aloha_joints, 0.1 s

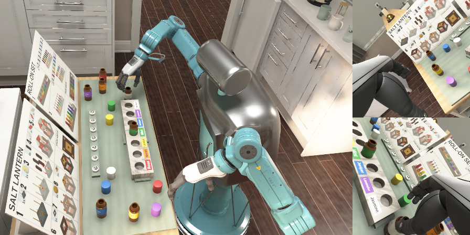R joints 143 71 -99 131 93 -66 34, 481 -220 115, 6 4 -100, 87 49 7, 50, tips 15 14 125, 22 79 125, 4 79 125. L joints 43 99 30 114 106 -102 29, 387 415 247, 0 0 -100, -100 0 0, 96, tips 15 12 123, 21 -106 124, 4 -106 125. Torso joints 135. Base. Camera 641 880 996, -25 -69 -68, -97 22 13
[0.744, 1.731, 0.526, 1.984, 1.847, -1.789, 0.503, 1.00, 0.015, 0.012, 0.123, 0.021, -0.106, 0.124, 0.004, -0.106, 0.125, 2.491, 1.241, -1.731, 2.281, 1.616, -1.148, 0.601, 0.52, 0.015, 0.014, 0.125, 0.022, 0.079, 0.125, 0.004, 0.079, 0.125, 0.135, 0.000, 0.000, 0.000]

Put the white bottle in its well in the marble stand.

[0.743, 1.732, 0.525, 1.984, 1.847, -1.789, 0.502, 1.00, 0.015, 0.012, 0.123, 0.021, -0.106, 0.124, 0.004, -0.106, 0.125, 2.478, 1.296, -1.727, 2.266, 1.635, -1.160, 0.518, 0.52, 0.015, 0.015, 0.125, 0.021, 0.079, 0.125, 0.004, 0.079, 0.125, 0.135, 0.000, 0.000, 0.000]
